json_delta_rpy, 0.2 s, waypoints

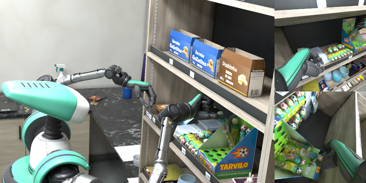R 594 -181 212, 94 -32 -13, 33 94 12, 9, tips 15 31 124, 15 65 126, 7 45 63, -10 43 56, -22 42 51. L 472 196 124, 20 -56 -81, -95 10 -30, 5, tips 15 -37 125, 21 -57 125, 4 -57 125, -13 -57 122, -28 -60 109. Base. Camera -201 -1465 745, 33 89 -30, 94 -33 5

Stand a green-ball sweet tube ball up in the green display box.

{"right": {"position": {"x": 2.4, "y": 2.1, "z": -1.9}, "grip": 0.00, "thumb": {"thumb_x": 0.7, "thumb_y": 8.1, "thumb_z": -2.0}, "index": {"index_x": 1.5, "index_y": -9.6, "index_z": -2.6}, "middle": {"middle_x": 0.0, "middle_y": 0.1, "middle_z": 0.3}, "ring": {"ring_x": -0.2, "ring_y": -0.7, "ring_z": -0.3}, "little": {"little_x": 0.3, "little_y": 0.0, "little_z": -0.1}}, "left": {"position": {"x": 0.0, "y": 0.1, "z": 0.0}, "grip": 0.06, "thumb": {"thumb_x": -0.1, "thumb_y": 0.1, "thumb_z": -0.4}, "index": {"index_x": 0.0, "index_y": -0.1, "index_z": 0.0}, "middle": {"middle_x": 0.0, "middle_y": -0.2, "middle_z": 0.1}, "ring": {"ring_x": 0.0, "ring_y": 0.1, "ring_z": 0.0}, "little": {"little_x": 0.0, "little_y": 0.3, "little_z": 0.0}}, "base": {"forward": -0.1, "left": 0.0, "turn_left": 0.0}}
